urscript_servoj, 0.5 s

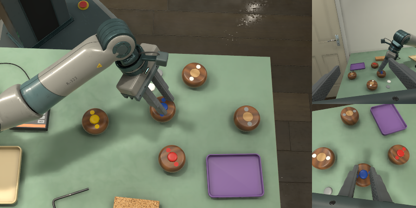R joints 58 24 -66 112 41 -92 -127, 638 -34 63, 46 16 -87, 34 -94 0, 30. L joints 4 30 30 140 -92 73 -15, 493 272 279, 68 -72 -15, -72 -69 5, 128. Torso joints 685. Camera 907 -350 1130, -25 26 -93, 69 73 2
servoj([1.0067, 0.4166, -1.1496, 1.9535, 0.7103, -1.6061, -2.2110]) # right
rq_move(195) # right
servoj([0.0701, 0.5267, 0.5271, 2.4376, -1.6139, 1.2809, -0.2678]) # left
rq_move(0) # left
set_torso([0.685])

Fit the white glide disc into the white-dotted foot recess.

servoj([0.9557, 0.3993, -1.2012, 2.1119, 0.6750, -1.6812, -2.1463]) # right
servoj([0.0706, 0.5265, 0.5260, 2.4374, -1.6150, 1.2809, -0.2678]) # left
